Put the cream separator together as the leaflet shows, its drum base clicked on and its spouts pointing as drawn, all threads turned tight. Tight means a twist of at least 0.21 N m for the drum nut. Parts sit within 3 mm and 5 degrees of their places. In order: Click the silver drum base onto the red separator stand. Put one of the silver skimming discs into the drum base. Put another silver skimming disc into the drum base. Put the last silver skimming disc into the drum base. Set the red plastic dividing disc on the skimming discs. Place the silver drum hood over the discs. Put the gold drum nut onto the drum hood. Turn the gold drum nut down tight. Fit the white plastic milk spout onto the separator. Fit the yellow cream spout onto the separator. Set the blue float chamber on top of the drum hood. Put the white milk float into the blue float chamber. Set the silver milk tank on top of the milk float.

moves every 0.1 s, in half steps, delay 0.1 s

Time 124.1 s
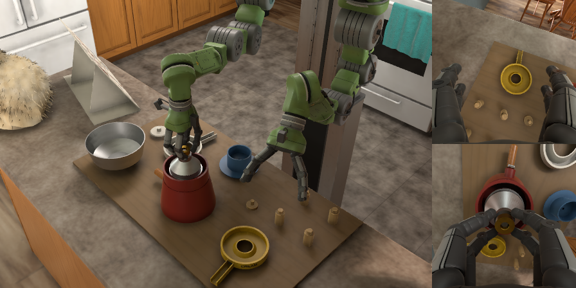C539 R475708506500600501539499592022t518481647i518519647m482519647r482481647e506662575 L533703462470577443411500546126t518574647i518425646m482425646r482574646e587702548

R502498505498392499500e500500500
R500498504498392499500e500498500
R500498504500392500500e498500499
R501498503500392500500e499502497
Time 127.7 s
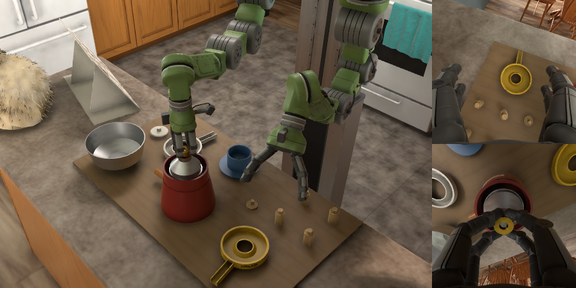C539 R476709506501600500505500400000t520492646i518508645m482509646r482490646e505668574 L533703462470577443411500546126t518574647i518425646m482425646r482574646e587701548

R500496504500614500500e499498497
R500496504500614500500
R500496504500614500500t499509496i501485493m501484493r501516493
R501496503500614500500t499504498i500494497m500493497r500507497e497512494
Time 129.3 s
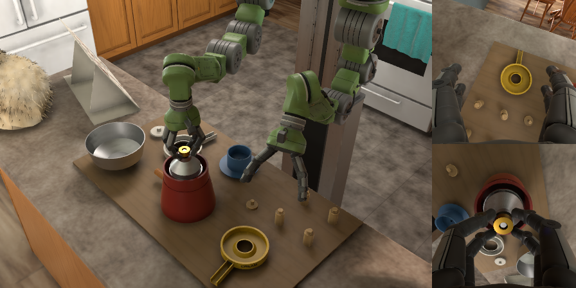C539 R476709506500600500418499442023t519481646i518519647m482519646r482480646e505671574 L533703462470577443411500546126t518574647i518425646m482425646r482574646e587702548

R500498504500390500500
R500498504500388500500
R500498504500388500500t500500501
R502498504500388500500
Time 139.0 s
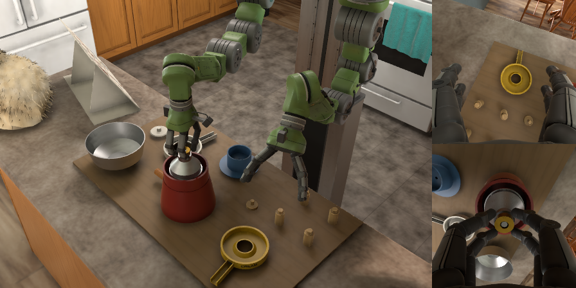C539 R476709506500600500465500406022t518481647i518519647m482519646r482481647e505671574 L533703462470577443411500546126t518574647i518425646m482425646r482574646e587702548

R501498503498388499500
R501498503500388500500
R500498504500390500500
R501498503500388500500
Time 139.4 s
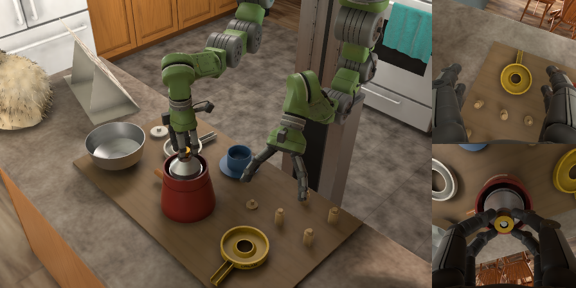C539 R476708506501600500547500412022t518481647i518519647m482519646r482481647e506667575 L533703462470577443411500546126t518574647i518425646m482425646r482574646e587702548

R501498503500388500500e502468504 Le498502499
R502498504500390500500e499482502
R502498505500388500500
R500500504500388500500e500500500
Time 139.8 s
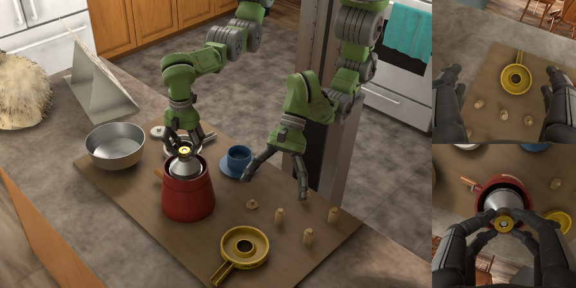C539 R476709506500600501599500488022t518481647i518519647m482519646r482481647e506662576 L533703462470577443411500546126t518574647i518425646m482425646r482574646e587702548

R499496502498388499500e499500497
R500498504500388500500e501500498
R500496504500388500500e500500500
R502498504500388500500e501504498
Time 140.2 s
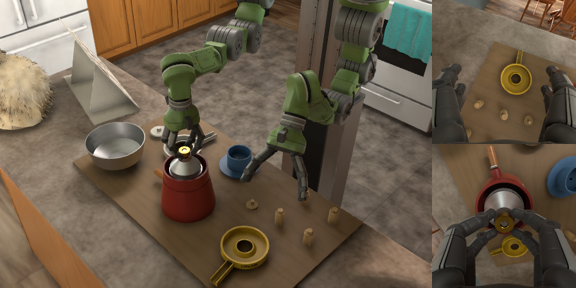C539 R476708506500600501575499566022t518481647i518519647m482519646r482481647e506662575 L533703462470577443411500546126t518574647i518425646m482425646r482574646e587702547

R501498503498388499500e498502499 Le498496499
R500498504498388499500e498500499
R500498504500388500500e498500499
R502498505500388500500
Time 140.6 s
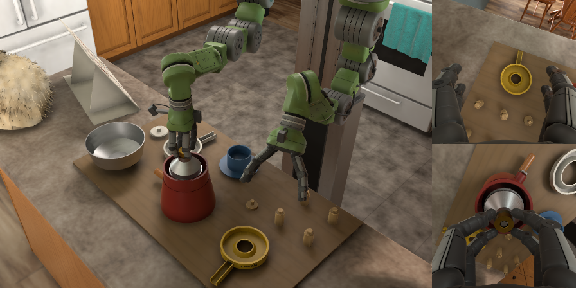C539 R476708506500600500510500599022t518481647i518519647m482519646r482481647e506662576 L533703462470577443411500546126t518574647i518425646m482425646r482574646e587702548

R502498504500388500500e502498501
R501498503500388500500e498508499 Le496500495
R501498503498390499500e498506499
R500496504498388499500t500503500i500497500m500498500r500503500
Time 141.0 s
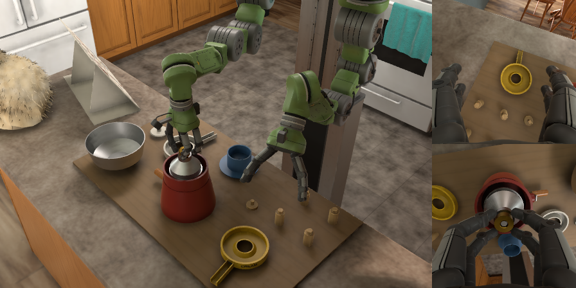C539 R476708506500600500425500566022t518481647i518519647m482519646r482481647e506662576 L533703462470577443411500546126t518574647i518425646m482425646r482574646e587702547

R500500504500388500500t500505500i500495500m500495500r500505500e498498499 Le498498499
R500498504500396500500t500505500i500495500
R502498505500436500500t500505500i500495500m500495500r500505500
R501498503500476500500t500501500i500495500m500495500r500505500
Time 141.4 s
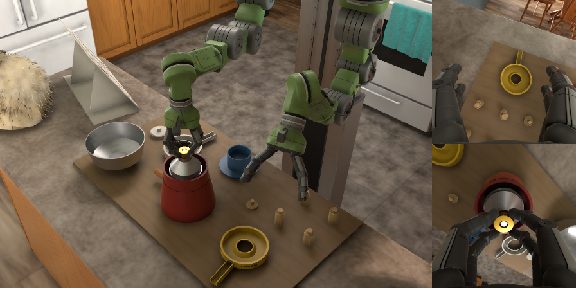C539 R476708506500600500400500502012t518486647i518514647m482515646r482486647e506660576 L533703462470577443411500546126t518574647i518425646m482425646r482574646e587702548

Rt500499500i500494500m500495500r500505500
R500498504t500502499i500498499m500499499r500502499
R500498504498508499500t500507497i500491496m500492496r500509496
R501500503498544499500t500513495i500484492m500485493r500516492
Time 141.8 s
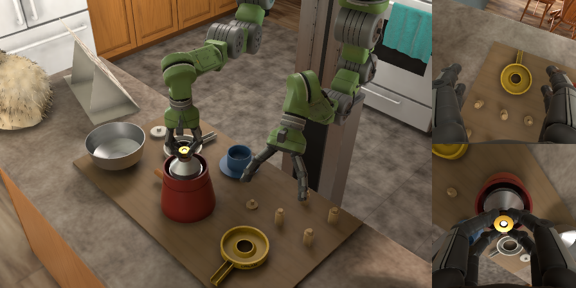C539 R476708506500600500400500502009t518487646i518512647m482513646r482488647e506660576 L533703462470577443411500546126t518574647i518425646m482425646r482574646e587702548

R500498504500582500500t500510496i500486493m500487494r500514494
R502496505500600500500t500508497i500487494m500488495r500513494
R501496503499602502500t499509496i500486493m500487494r500514493
R501496503499602502500t499510495i500484492m500485493r500516492
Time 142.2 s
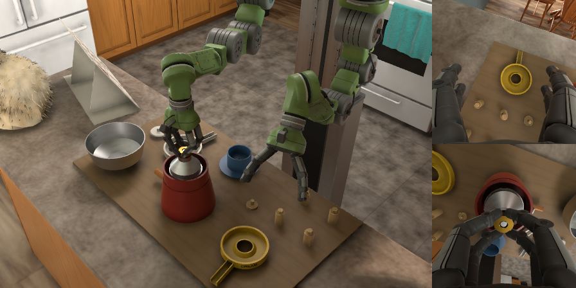C539 R476708506500600500418500557002t519491645i518509645m482510645r482490645e506664576 L533703462470577443411500546126t518574647i518425646m482425646r482574646e587702548

R501496503500602500500m500484493r500517492
R501496503500604500500t499510495
R501496503500602500500e498500495
R501496503500602500500e499492497
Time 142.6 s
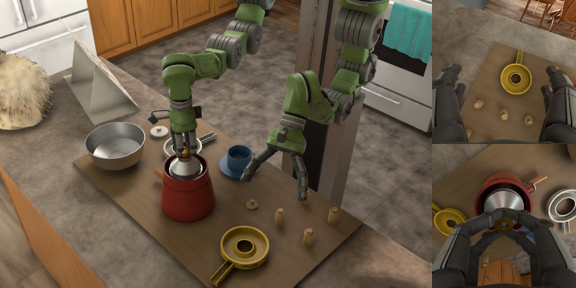C539 R476709506500600500492500600001t519492645i518509645m482509645r482490645e506668574 L533703462470577443411500546126t518574647i518425646m482425646r482574646e587702548

R500496504500602500500e497494498
R500496504500604500500e499496497
R501496503500604500500
R501496503500602500500e498498496 Le498502499
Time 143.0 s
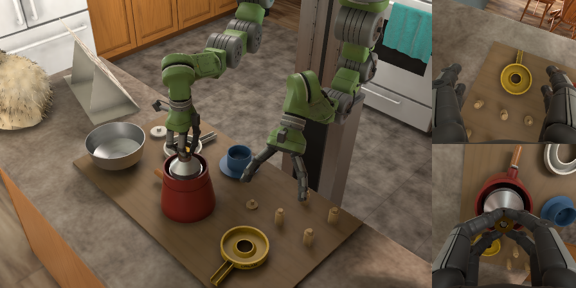C539 R476709506500600500564499577001t519492645i518509645m482509645r482490645e505668574 L533703462470577443411500546126t518574647i518425646m482425646r482574646e587701548

R500496504502602501500
R500496504502602501500e499494497 Le498502496
R500496504499600502500e498496499
R500496504499584502500
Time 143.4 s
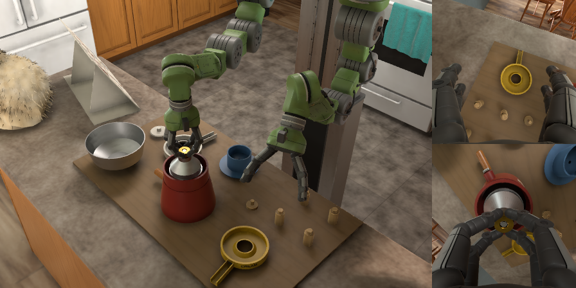C539 R476709506500600501598500520002t519492645i518509645m482509645r482490645e505668574 L533703462470577443411500546126t518574647i518425646m482425646r482574646e587702548

R500496504500564500500e498498496 Le498502496
R500496504500556500500e498490499 Le498504496
R500496504500556500500t499507497i500486494m500488494r500514494
R500496504500554500500t499505498i500489495m500491496r500511495
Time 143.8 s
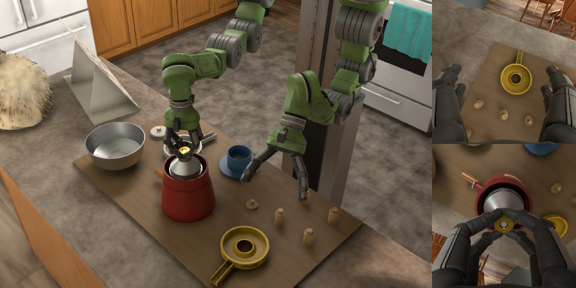C539 R476709506500600500595500470002t519492645i518509645m482509645r482490645e506668574 L533703462470577443411500546126t518574647i518425646m482425646r482574646e587702547

R500496504500554500500e497496498 Le499502497
R500496504500556500500t499507497i500488494m500489495
R500496504500556500500r500512495
R500496504500554500500t499506497i500489495m500490495r500511495
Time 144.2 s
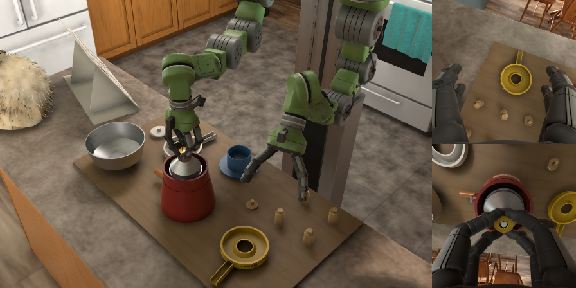C539 R476709506500600500575500434002t519491645i518509646m482510645r482490645e505668574 L533703462470577443411500546126t518574647i518425646m482425646r482574646e587702547

R500496504500554500500
R500496504500554500500t499507497i500487494m500488495r500513494
R500496504498554499500i500488494m500489495r500512494
R500496504498554499500t499506497i500489495m500490496r500511495
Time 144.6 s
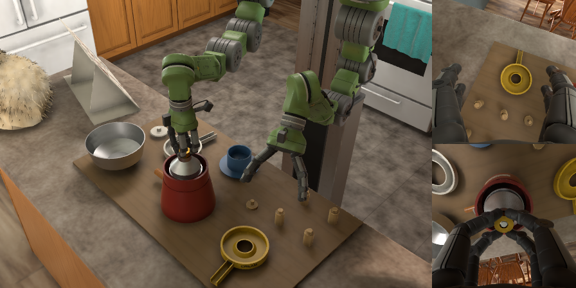C539 R476709506501600500537500407002t519491645i518509646m482509645r482490645e505671574 L533703462470577443411500546126t518574647i518425646m482425646r482574646e587702547

R500496504500554500500t499507497i500487494m500488495r500513494
R500496504500554500500i500488494m500489495r500512495
R500496504500554500500t499506497i500489495m500490496r500511495
R500496504500554500500t499507497i500487494m500488495r500513494
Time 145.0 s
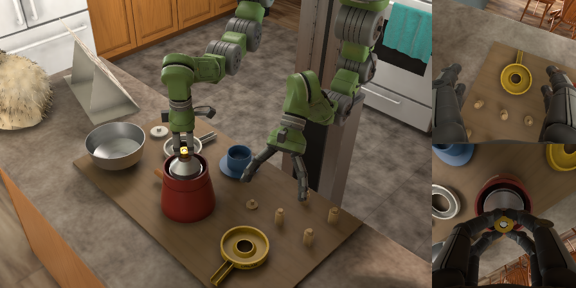C539 R476709506501600500496500400002t519491645i518509646m482509645r482490645e505673573 L533703462470577443411500546126t518574647i518425646m482425646r482574646e587702547

R502496505500554500500i500488494m500489495r500512494
R502496505500556500500t499506497i500489495m500490496r500511495
R500496504500556500500
R502494505500554500500
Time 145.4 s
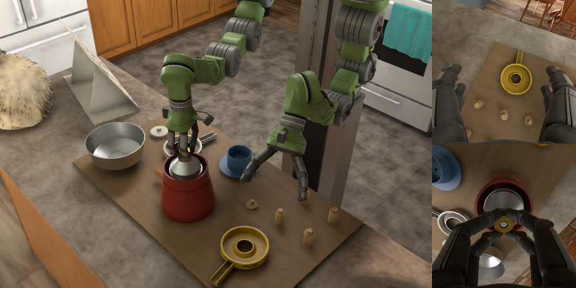C539 R476709506500600500460500408002t519491645i518509646m482509645r482490645e505674573 L533703462470577443411500546126t518574647i518425646m482425646r482574646e587702547

R502494505499554502500
R500496504499554502500t499507497i500488495m500489495r500512495
R502494505500554500500t499506497i500489495m500490495r500511495
R502494505498554499500
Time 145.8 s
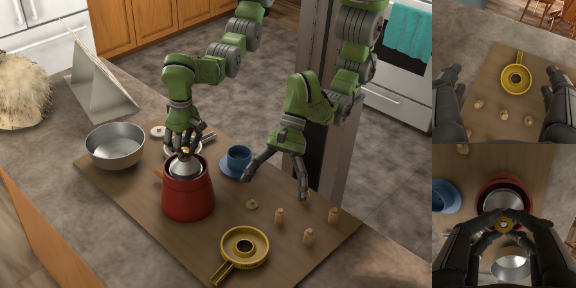C539 R476709506500600500427500432002t519491645i518509646m482509645r482490645e505674573 L533703462470577443411500546126t518574647i518425646m482425646r482574646e587702547

R500496504498550499500t499507497i500488494m500489495r500512494
R502494505500532500500t499506498i500489495m500490496r500511495
hold
Rt499507497i500488495m500489495r500512495
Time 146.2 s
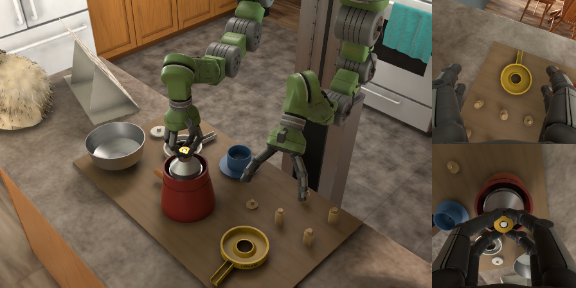C539 R476709506500600500410500457002t519491645i518509646m482510645r482490645e505674573 L533703462470577443411500546126t518574647i518425646m482425646r482574646e587702547

Ri500489495m500490496r500511495
Rt499506497
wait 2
R502492505
hold
Rt499507497m500489495r500512495
Rt499506497m500490495r500511495
hold
Rt499505498i500491496m500492496r500509496
Rt499499499i500498498m500499498r500502498
Rt499493501i500507500m500507501r500494500
Rt499491501i500509501m500509501r500491501
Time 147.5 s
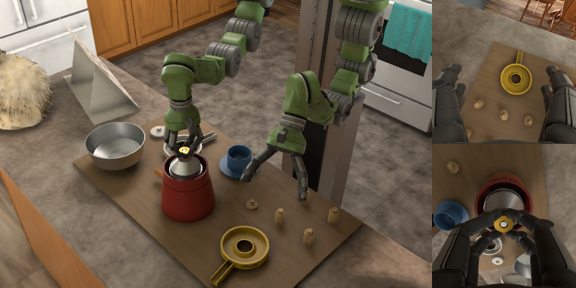C539 R476709506500600500410500456004t519490645i518510646m482511645r482489646e505674573 L533703462470577443411500546126t518574647i518425646m482425646r482574646e587702547

Rt500491502i500510501m500509502r500491501
Rt500494501i500506501r500494501
Rt500498500i500502500m500502500r500498500
hold
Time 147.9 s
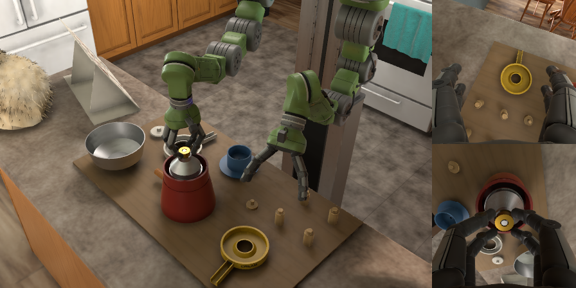C539 R476708506500600500410500456024t518480647i518520647m482520647r482480646e505673573 L534703462470577443411500546126t518574647i518425646m482425646r482574646e587702547

Rt500501500m500499500r500501500
Rt500501500
hold
hold
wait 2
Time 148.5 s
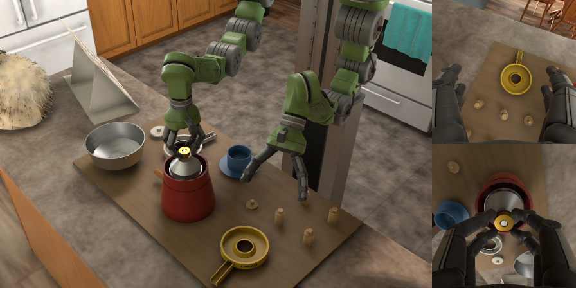C539 R476708506500600500410500456022t518481647i518519646m482519647r482481646e505673573 L533703462470577443411500546126t518574647i518425646m482425646r482574646e587702547

hold
R501500503
hold
R500500504
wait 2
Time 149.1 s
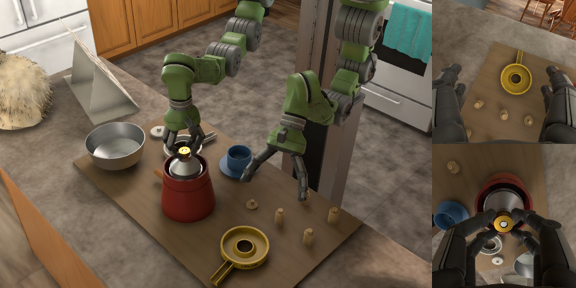C539 R476708506500600500410500456022t518481647i518519646m482519647r482481646e505674573 L533703462470577443411500546126t518574647i518425646m482425646r482574646e587702547

R502498505500458500500
R502498505500418500500
R500498504500404500500
R501498503500402500500
